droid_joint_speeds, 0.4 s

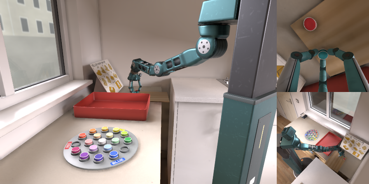R joints 0 60 39 -8 -61 -168, 727 -11 859, 0 0 -100, -98 18 0, 28, tips 0 -23 152, 20 12 153, -18 10 153. Torso joints 584. Base. Camera -394 735 1239, 79 -55 -27, -58 -82 -1

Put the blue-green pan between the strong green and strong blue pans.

[-0.15, -0.10, 0.65, 0.00, -0.55, -0.03, 0.93, 0.000, 0.020, -0.007, -0.026, -0.015, -0.012, 0.020, -0.013, -0.012, 0.000, 0.000, 0.000, 0.000]
